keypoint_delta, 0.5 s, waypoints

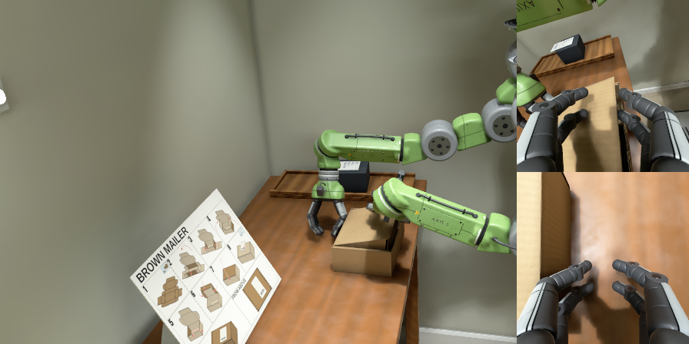R 107 832 1513, -13 93 -35, -93 0 36, 29, tips 18 -23 147, 18 22 146, -18 22 146, -18 -22 147. L 281 742 1439, 13 53 83, 89 31 -34, 43, tips 19 30 147, 18 -29 147, -18 -30 147, -18 30 147. Base. Camera 1638, -4 38 92, 99 12 0

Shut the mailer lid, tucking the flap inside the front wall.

R503502499503501499494500502t500498500i500500501m500500501r500500500 L506509498493501503488488504t500500500i500500500m500500500r500485496 B500500500
